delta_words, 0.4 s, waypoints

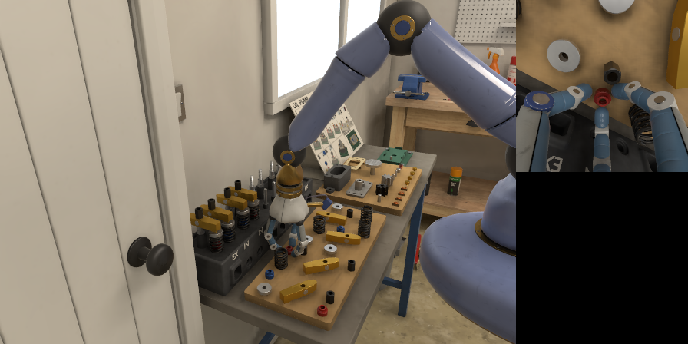R 56 559 812, -1 100 0, -43 0 -90, 28, tips 0 -22 147, 19 11 147, -19 11 147. Base. Camera 594, -1 40 92, 100 3 0

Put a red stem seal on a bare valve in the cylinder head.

R right 0 tipaway 0 close 10t500505500i496498500m505498500 B500500500
